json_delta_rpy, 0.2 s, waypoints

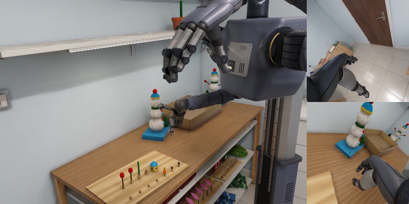R 201 -457 887, 18 -6 -98, -36 -93 -1, 11, tips 15 29 124, 15 66 126, 6 43 74, -10 40 66, -21 39 60. L 471 351 1398, 0 0 -100, -100 0 0, 96, tips 15 12 123, 21 -106 124, 4 -106 125, -13 -107 122, -28 -104 102. Camera 694 764 1489, -29 -91 -30, -95 32 -5

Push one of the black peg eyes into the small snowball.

{"right": {"position": {"x": 21.4, "y": 91.6, "z": -29.9}, "rotation": {"roll": 3.2, "pitch": 11.8, "yaw": 11.4}, "thumb": {"thumb_x": 0.0, "thumb_y": -0.5, "thumb_z": 0.0}, "index": {"index_x": 0.2, "index_y": -0.3, "index_z": -0.1}, "middle": {"middle_x": -0.1, "middle_y": 0.1, "middle_z": -0.3}, "ring": {"ring_x": 0.0, "ring_y": 0.0, "ring_z": 0.1}, "little": {"little_x": 0.1, "little_y": 0.0, "little_z": 0.1}}, "left": {"position": {"x": 0.3, "y": 0.0, "z": -0.6}}}
